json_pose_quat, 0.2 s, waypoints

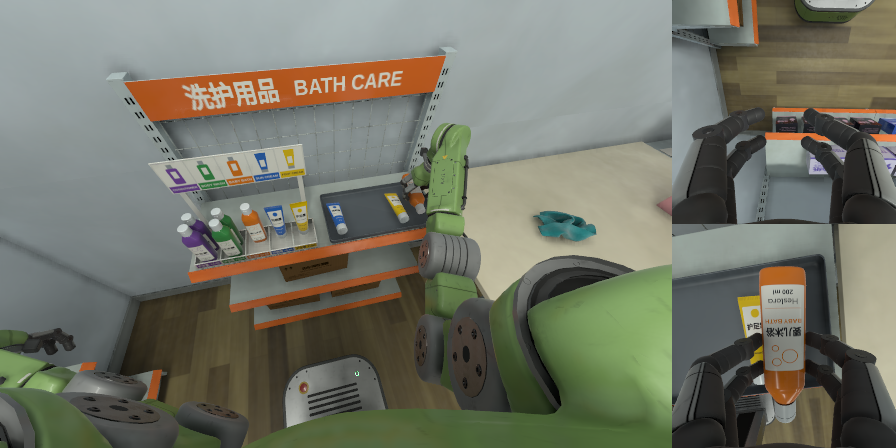R 598 -410 89, 23 -2 -97, -12 -99 -1, 42, tips 18 -29 146, 18 29 146, -18 29 146, -18 -29 146. L 286 595 76, 0 0 -100, -100 0 0, 42, tips 19 29 146, 18 -29 147, -18 -29 146, -18 29 147. Base. Camera 106 -16 665, 58 -13 -80, -21 -98 0
{"right": {"position": [0.598, -0.410, 0.089], "rotation": [0.001, 0.991, -0.060, 0.117], "gripper": 0.042, "thumb": [0.018, -0.029, 0.146], "index": [0.018, 0.029, 0.146], "middle": [-0.018, 0.029, 0.146], "ring": [-0.018, -0.029, 0.146]}, "left": {"position": [0.286, 0.595, 0.076], "rotation": [0.000, -0.705, 0.709, -0.001], "gripper": 0.042, "thumb": [0.019, 0.029, 0.146], "index": [0.018, -0.029, 0.147], "middle": [-0.018, -0.029, 0.146], "ring": [-0.018, 0.029, 0.147]}, "base": [0.000, 0.000, 0.000]}

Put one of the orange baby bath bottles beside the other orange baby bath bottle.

{"right": {"position": [0.597, -0.347, 0.100], "rotation": [-0.003, 0.965, -0.212, 0.151], "gripper": 0.028, "thumb": [0.018, -0.012, 0.141], "index": [0.018, 0.006, 0.139], "middle": [-0.018, 0.006, 0.139], "ring": [-0.018, -0.006, 0.138]}, "left": {"position": [0.285, 0.596, 0.076], "rotation": [-0.003, -0.704, 0.710, -0.001], "gripper": 0.043, "index": [0.018, -0.030, 0.147]}}
